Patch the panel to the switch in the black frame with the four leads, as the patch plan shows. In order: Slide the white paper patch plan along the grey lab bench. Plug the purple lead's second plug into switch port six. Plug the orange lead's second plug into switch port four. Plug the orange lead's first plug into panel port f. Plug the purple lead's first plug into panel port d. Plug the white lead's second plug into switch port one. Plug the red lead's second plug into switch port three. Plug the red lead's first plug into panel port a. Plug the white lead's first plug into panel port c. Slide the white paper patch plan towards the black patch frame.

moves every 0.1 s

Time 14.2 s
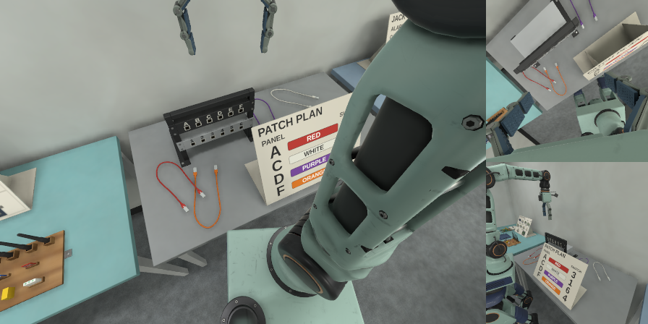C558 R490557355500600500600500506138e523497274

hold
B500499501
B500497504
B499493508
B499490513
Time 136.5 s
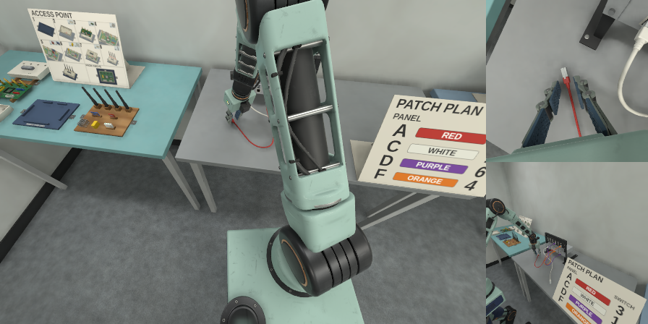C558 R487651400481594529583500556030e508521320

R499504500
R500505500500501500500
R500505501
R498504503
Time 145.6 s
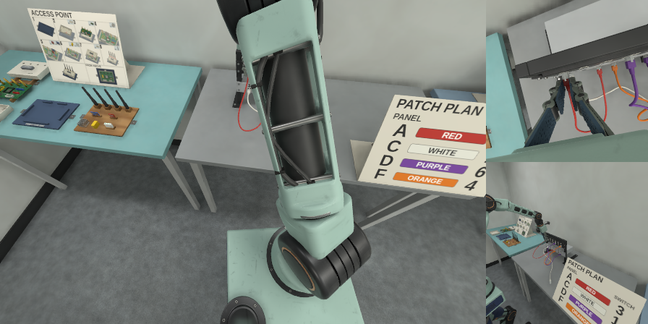C558 R504610419494594533598511487012e503517313

R501500505
R500500506
R500500507
R501500507
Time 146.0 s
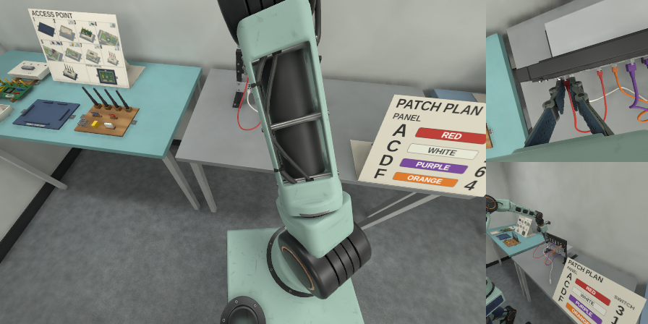C558 R504610421493594532598511487012e503518315

hold
R500500506
R500500503
R499500499
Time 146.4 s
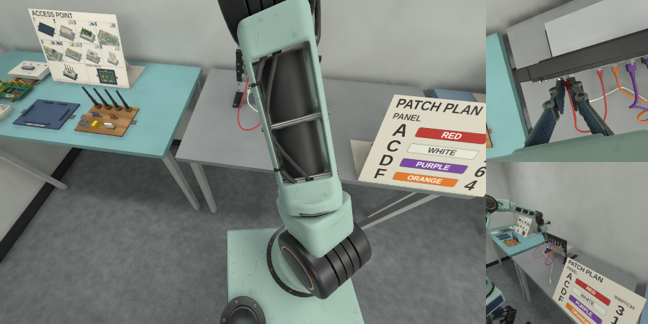C558 R504610421493594532598511487012e503518315

hold
R499500499
hold
hold
R500500499500500500518
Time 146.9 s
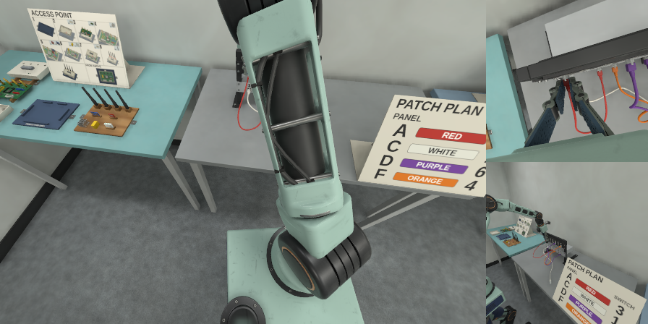C558 R504610420494594533598511487012e503517313

hold
hold
R500500500
hold
hold
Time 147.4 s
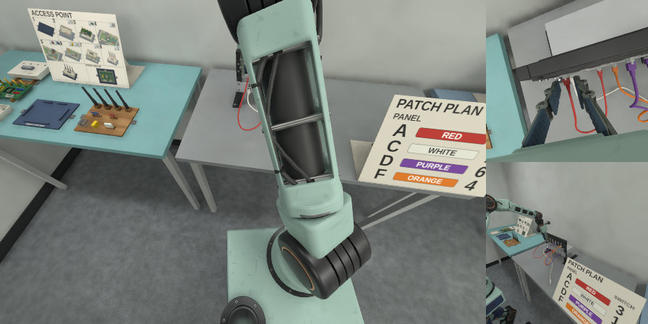C558 R504610420494594533598511487030e503517313

R500498499
R500495496
R503490491500503500500
R507484484500507500500
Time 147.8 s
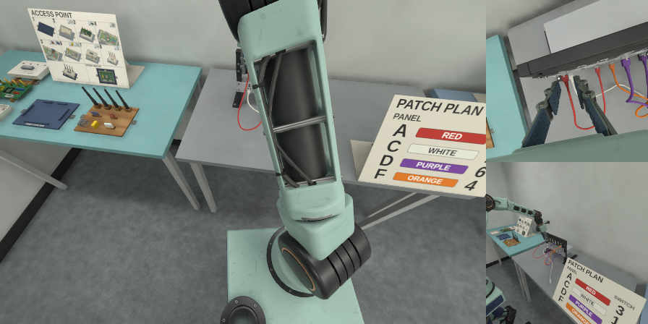C558 R504607417495594534598511484030e503516311

R516482477500515499500
R528486469499527499500
R537494465499536498500
R543503462499542498500e480498480
